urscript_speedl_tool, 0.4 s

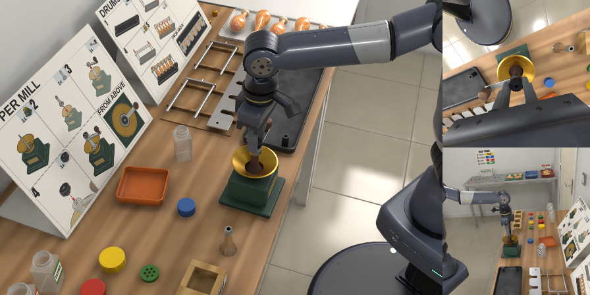R 76 806 832, -1 100 0, -43 0 -90, 28. Camera 976, 0 70 71, 100 0 0

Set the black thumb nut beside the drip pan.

speedl(in_tool([0.001, 0.000, -0.003, 0.00, 0.01, -0.27]), a=5)
rq_move(255)
